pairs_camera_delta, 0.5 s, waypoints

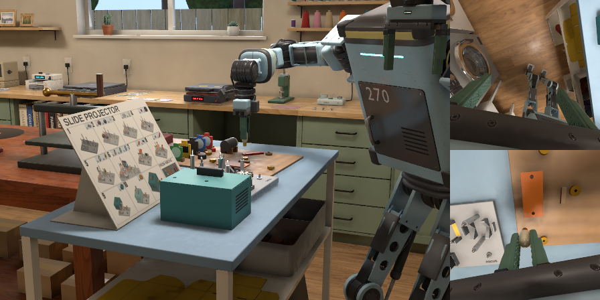R 65 -49 1849, 1 98 22, 32 -21 92, 17. L 382 -171 1157, 0 98 22, -56 -18 81, 110. Base. Camera 1282, 0 -98 -22

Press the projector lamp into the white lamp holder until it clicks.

R: position x=-77 y=+19 z=-177 rotation rx=-0.2 ry=+5.0 rz=+1.0 grip=-17 | L: position x=+0 y=+0 z=+0
